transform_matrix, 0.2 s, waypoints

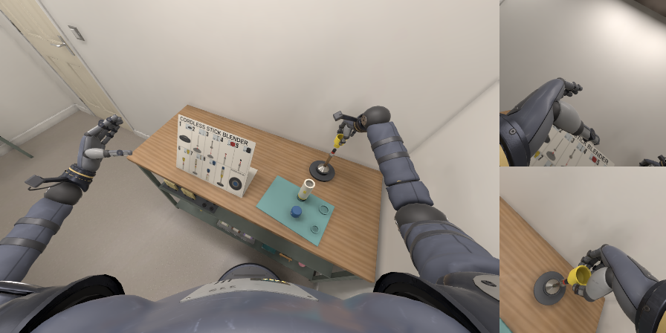R 653 -402 262, 0 1 -100, 97 -25 -1, 35, tips 15 21 124, 22 72 125, 4 72 126, -12 65 122, -28 67 109. L 502 385 435, 43 -90 6, -80 -41 -43, 96, tips 15 12 123, 21 -106 124, 4 -106 125, -13 -107 122, -28 -104 102. Camera 123 -1 810, 57 0 -82, -1 -100 0
right matrix: 0.247 0.969 -0.004 0.653 0.969 -0.247 0.007 -0.402 0.006 -0.006 -1.000 0.262; gripper: 0.035; thumb: 0.015 0.021 0.124; index: 0.022 0.072 0.125; middle: 0.004 0.072 0.126; ring: -0.012 0.065 0.122; little: -0.028 0.067 0.109
left matrix: -0.408 -0.803 0.433 0.502 -0.140 -0.414 -0.899 0.385 0.902 -0.428 0.057 0.435; gripper: 0.096; thumb: 0.015 0.012 0.123; index: 0.021 -0.106 0.124; middle: 0.004 -0.106 0.125; ring: -0.013 -0.107 0.122; little: -0.028 -0.104 0.102

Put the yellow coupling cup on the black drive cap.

right matrix: 0.249 0.968 0.001 0.653 0.968 -0.249 0.007 -0.402 0.007 -0.001 -1.000 0.251; gripper: 0.021; thumb: 0.019 0.054 0.113; index: 0.021 0.051 0.119; middle: 0.005 0.059 0.122
left matrix: -0.409 -0.803 0.433 0.502 -0.139 -0.414 -0.900 0.385 0.902 -0.428 0.058 0.436
